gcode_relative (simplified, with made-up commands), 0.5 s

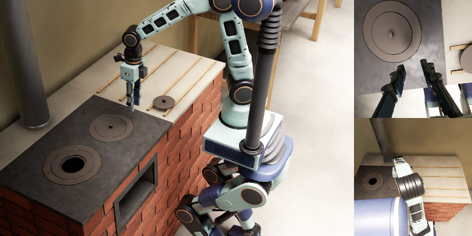R 400 170 912, 0 7 -100, 10 -99 -7, 36. Base. Camera -407 1292 1923, 38 -69 -62, -87 -49 1

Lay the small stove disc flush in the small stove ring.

G91 G1 X-23.5 Y-116.4 Z-12.1 A-2.4 B-0.1 C0.0 S36.4
